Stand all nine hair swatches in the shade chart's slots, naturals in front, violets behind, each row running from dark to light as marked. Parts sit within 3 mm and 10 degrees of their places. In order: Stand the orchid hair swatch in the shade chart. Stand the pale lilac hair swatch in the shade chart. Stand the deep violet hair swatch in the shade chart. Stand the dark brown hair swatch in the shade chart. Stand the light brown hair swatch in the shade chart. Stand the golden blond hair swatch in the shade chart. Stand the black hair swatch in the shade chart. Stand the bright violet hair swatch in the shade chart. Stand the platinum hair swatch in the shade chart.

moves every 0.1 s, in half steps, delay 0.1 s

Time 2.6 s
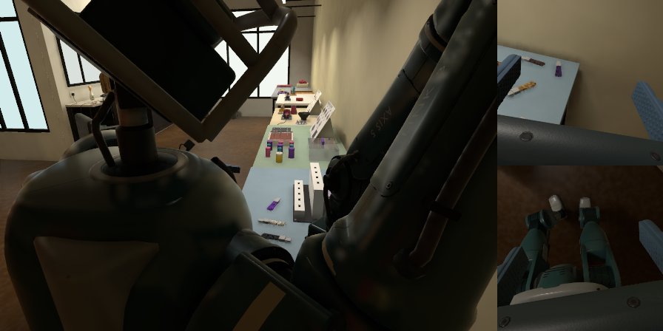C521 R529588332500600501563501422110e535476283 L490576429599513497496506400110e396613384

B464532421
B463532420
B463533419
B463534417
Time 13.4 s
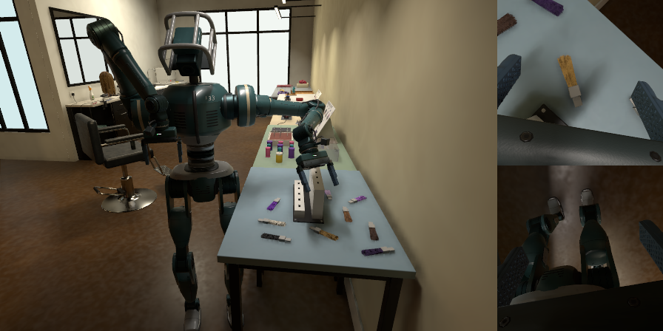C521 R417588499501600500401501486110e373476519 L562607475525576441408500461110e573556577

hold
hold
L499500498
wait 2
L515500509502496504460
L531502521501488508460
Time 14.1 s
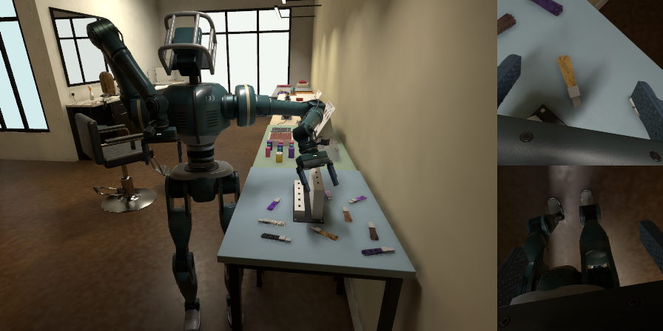C521 R417588499501600500401501486110e373476519 L562607475525577441408500460109e573556577

L550506539500474515460
L566510554499462522460
L572512562501456526460
L568516568502452530466
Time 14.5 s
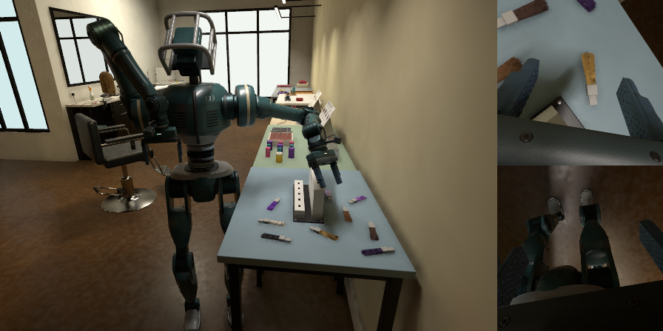C521 R417588499501600500401501486110e373476519 L574608485527580447420488441074e569566587

L555520569501448532500
L545524570501446532500
L533526569502444534500e476524529
L524528568504442538500
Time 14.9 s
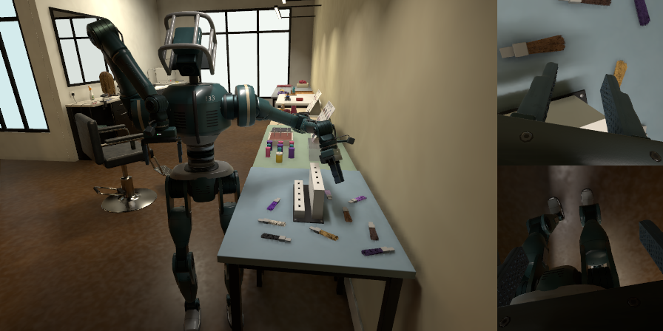C521 R417588499501600500401501486110e373476519 L586613500525587458455472415044e562576596

L521530567506444537500
L523532566507446536500
L533530564512446536500
L544528564514448535500
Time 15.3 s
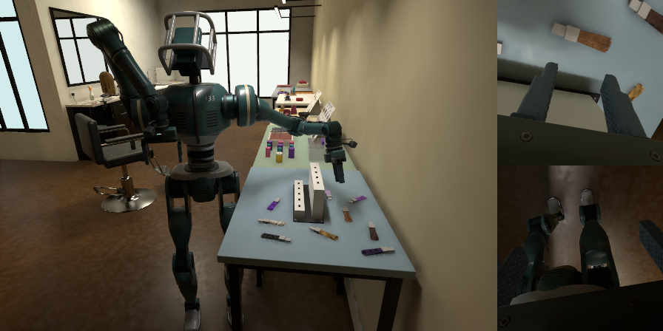C521 R417588499501600500401501486110e373476519 L591620516513595470504470405044e557581601

L558528560516452535500
L567532557515456533500
L570538549518462529500
L567548542518468525500
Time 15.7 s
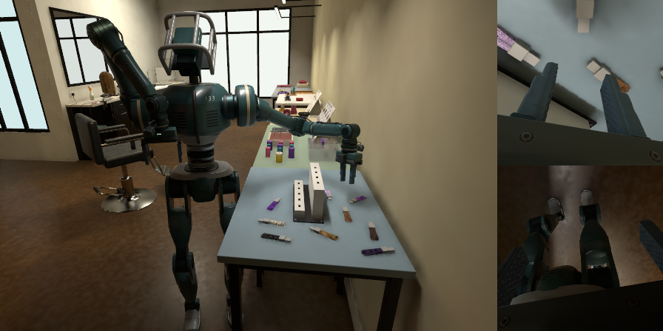C521 R417588499501600500401501486110e373476519 L604627529496598483544486411044e559580598

L550554528514476516500
L532556517509486509500
L515542509504494505500
L505528502
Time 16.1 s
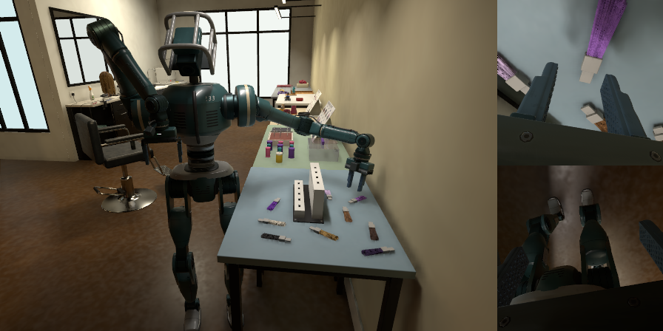C521 R417588499501600500401501486110e373476519 L613638535485598490558501418044e564577589

L502514499
L500504500
hold
hold
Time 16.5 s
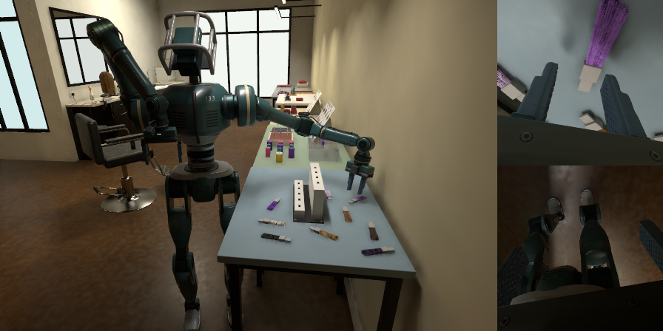C521 R417588499501600500401501486110e373476519 L614641535485598490558501419044e565578588

L500510491499502498500
L499522483
L499532478500502500500
L500536480500504500500
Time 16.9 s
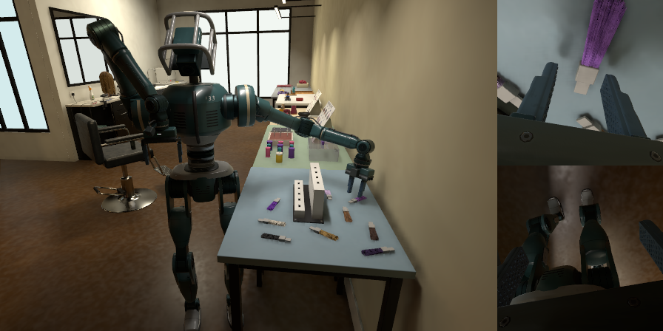C521 R417588499501600500401501486110e373476519 L613644532486599490557500418044e565578587

L501528487
L498518496499500498466
L497510499
hold
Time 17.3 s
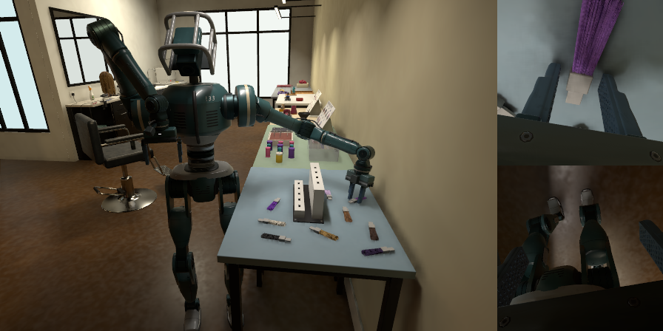C521 R417588499501600500401501486110e373476519 L613650530486599490556500417034e565580583

hold
hold
L500484500499502498500
L498466501497504493500
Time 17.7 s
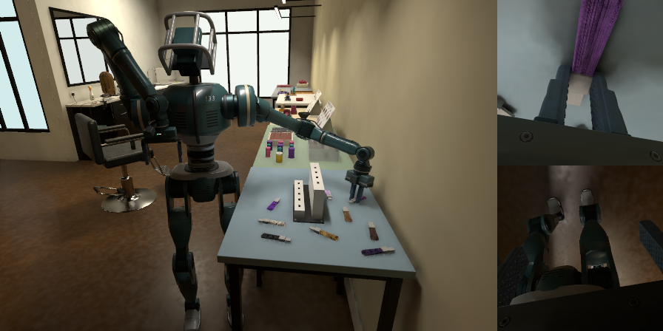C521 R417588499501600500401501486110e373476519 L613650530487599490556499417021e565581583

L496446500493510479500
L489434500490518467500
L485430500487524457500
L481432502488526448500
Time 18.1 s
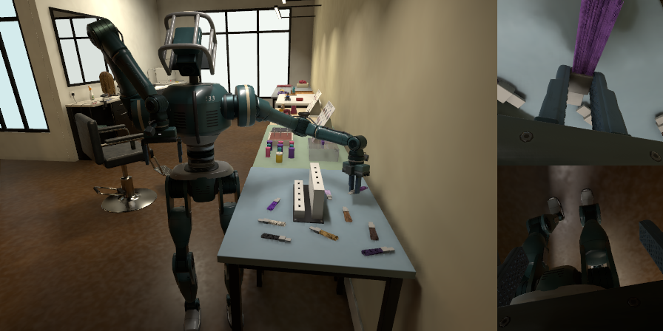C521 R417588499501600500401501486110e373476519 L612637530504599485545484412021e562579593

L477438502489524441500e442522570
L471442500492522438500e434532558
L469446499497520435500e430542545
L468452497503518433500e430544534
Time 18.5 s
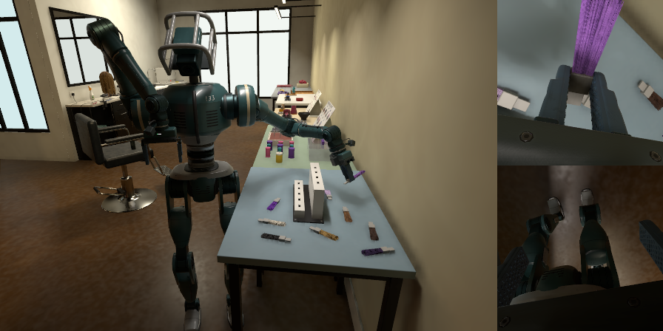C521 R417588499501600500401501486110e373476519 L606623530544586475517465408021e549584609

L464456494507514433500e440534527
L459458492511510432500e452522519
L455460492516506434500e463522510
L450460492519502435500
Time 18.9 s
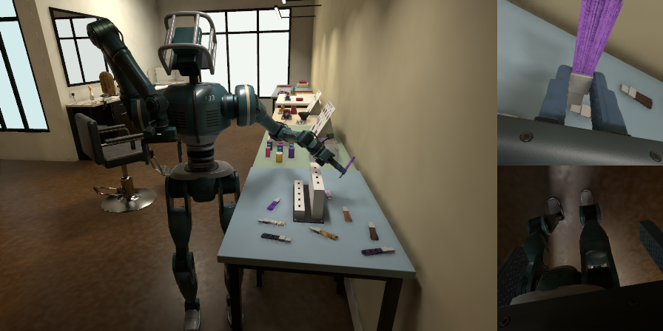C521 R417588499501600500401501486110e373476519 L598613529579556475490471405021e536591615

L444458492522498437500
L433456493522494442500
L421454490517494455500
L415460486513496470500
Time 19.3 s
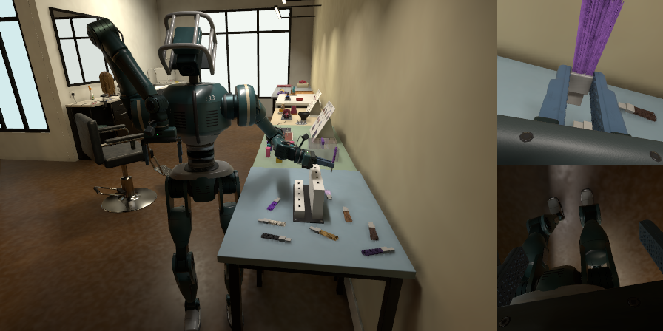C521 R417588499501600500401501486110e373476519 L583604527596520482483494402021e532596613

L426482487509496485500
L442506489
L470518492
L494522496
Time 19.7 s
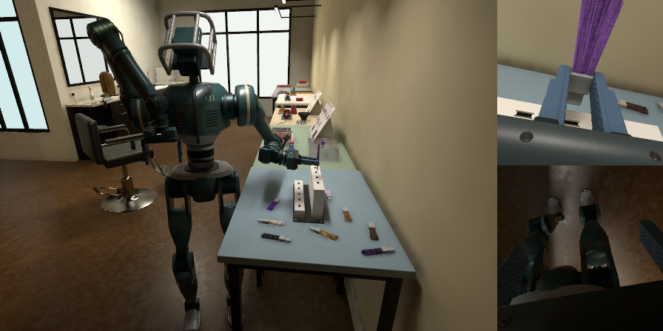C521 R417588499501600500401501486110e373476519 L568601524598511485485500401021e529604606

hold
hold
L500502500
hold
hold
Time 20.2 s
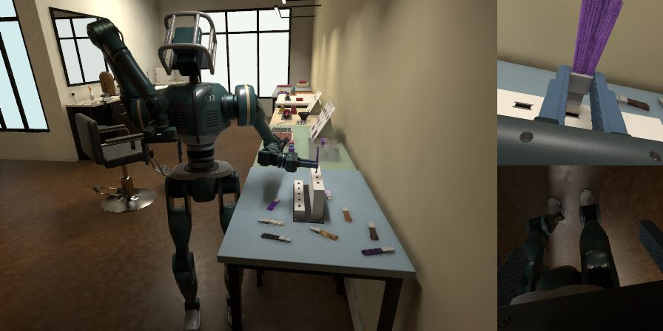C521 R417588499501600500401501486110e373476519 L568603524598511485485500401021e528605606

hold
L499506498
L499514498499500498500
L499516498
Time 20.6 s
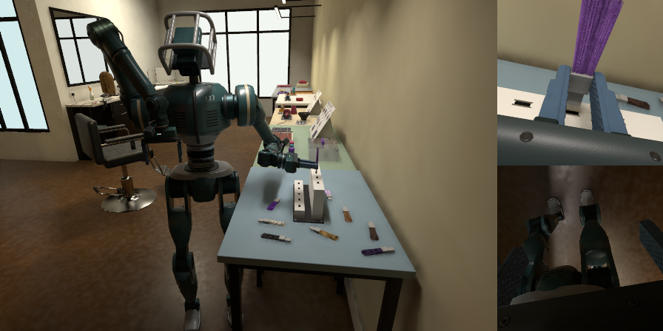C521 R417588499501600500401501486110e373476519 L568605524598511485485500401021e528605606

L499518498
L505518498
L509516496
L507516497
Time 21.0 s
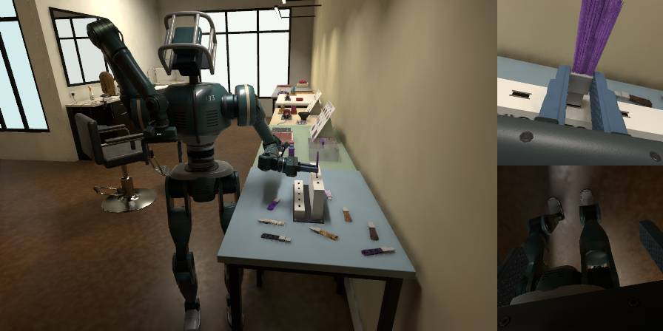C521 R417588499501600500401501486110e373476519 L569608523598510485485500401021e527605606

L502514499
hold
L502504499
L502502499
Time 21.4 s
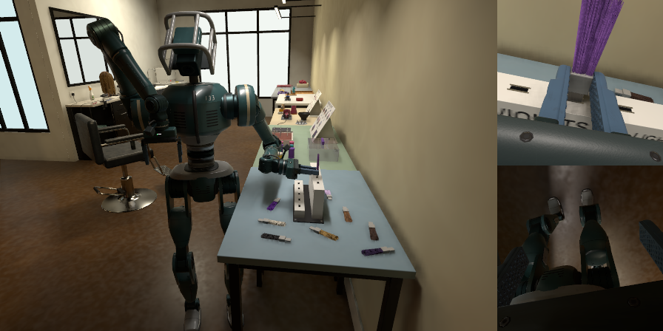C521 R417588499501600500401501486110e373476519 L569611523598510485485500401021e527605606

hold
hold
L502506499
L502512499
L502514499
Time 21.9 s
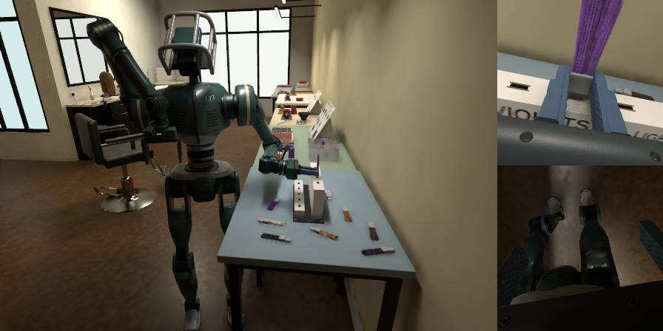C521 R417588499501600500401501486110e373476519 L569612523598511485485500401021e527605606

L502512499
L502510499
L502506499500500500517
hold
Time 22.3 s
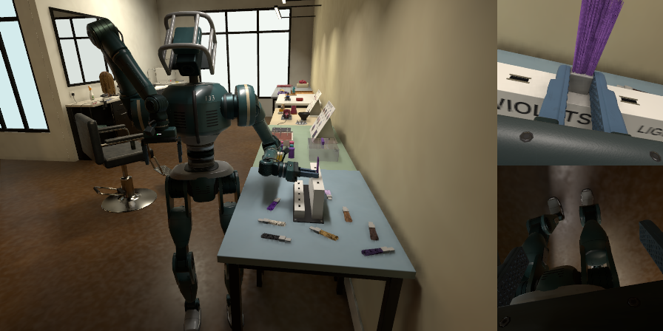C521 R417588499501600500401501486110e373476519 L569614523598510485485500401021e526606606

hold
hold
hold
hold
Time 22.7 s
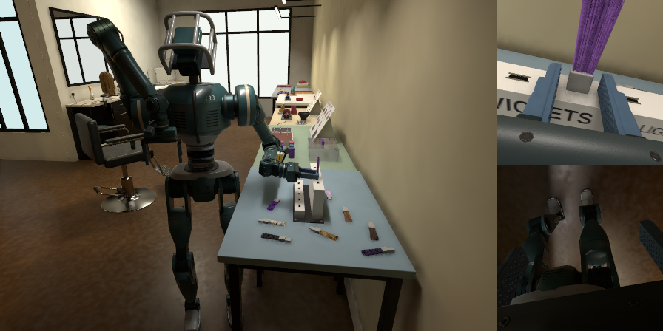C521 R417588499501600500401501486110e373476519 L569614523598511485485500401038e526606606

hold
L484494507
L471486519500500500497
L483478554e501460550
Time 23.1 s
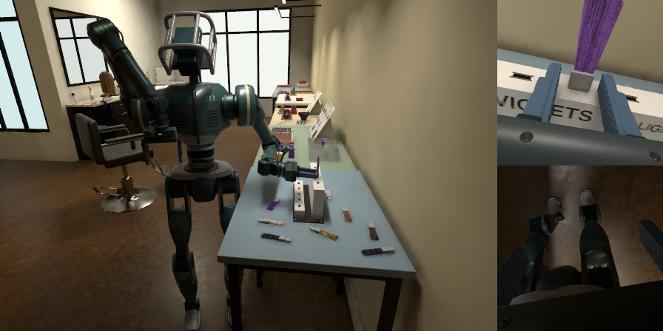C521 R417588499501600500401501486110e373476519 L567613524598511485485500401038e526605606

L504474586
L535476598
L561482593
L562488571499500503500e457422565
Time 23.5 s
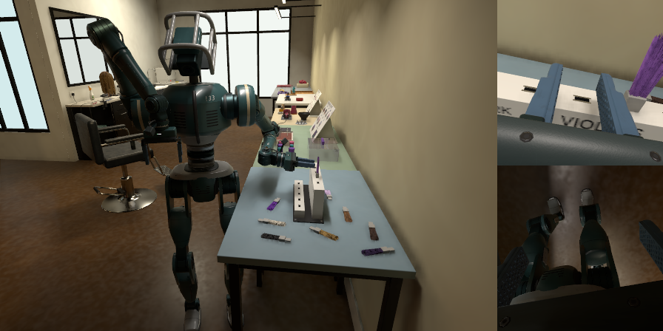C521 R417588499501600500401501486110e373476519 L571608543598511485484500401035e526590622

L559492553500500504500e391482549
L564498544500498515500e392508529
L573504535502500528500e445502509
L569510513502500539500e509496500
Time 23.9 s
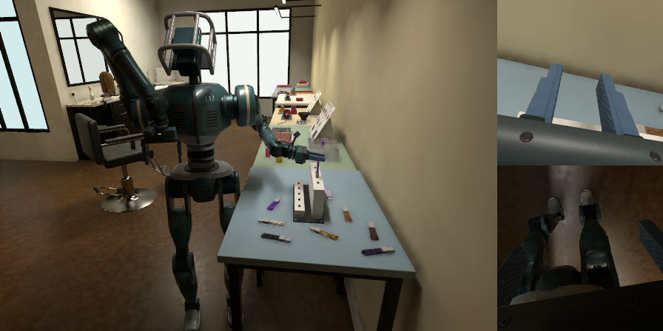C521 R417588499501600500401501486110e373476519 L585607555597520485485499401035e511581633

L554518489502500549500e558498487
L534524469506502557500e579506476
L519528463507502560500e580522459
L507534462508502567500e576542444
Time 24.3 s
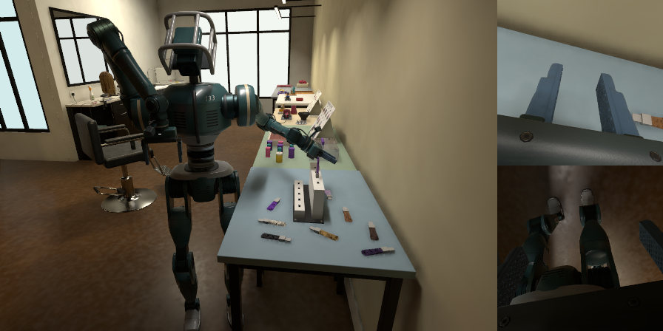C521 R417588499501600500401501486110e373476519 L596610552583554486486496401035e520580630

L500540465510502570500e569560425
L492542473511502574500e569546423
L484544483512502576500e572512435
L479546492514502575500e572480455
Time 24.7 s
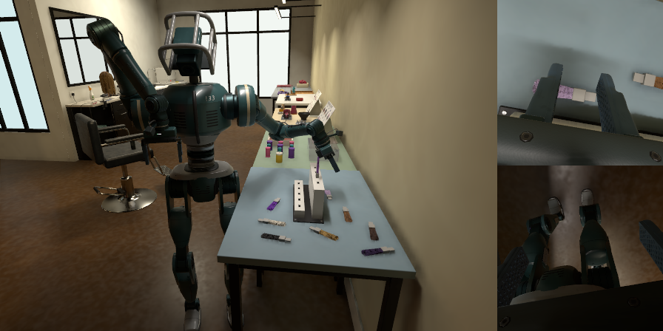C521 R417588499501600500401501486110e373476519 L595619545542590490487495401035e536590616

L476548500513502573500e564474458
L471550504514502570500e554476460
L468554506513502569500e552470464
L469554509513500558500e542474466
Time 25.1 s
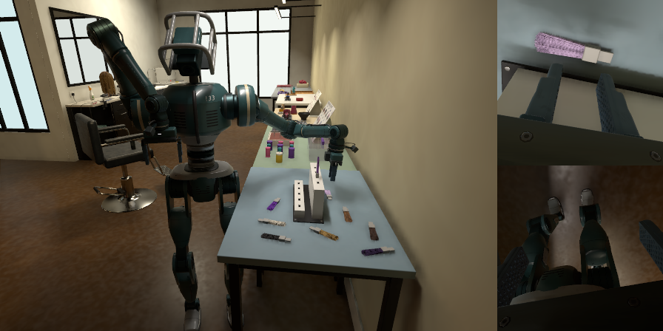C521 R417588499501600500401501486110e373476519 L590630545487599499487498401035e550586606

L474548510509500544500e532478473
L480538505506500528500e520482482
L486528504503498512500e507494492
L492518501
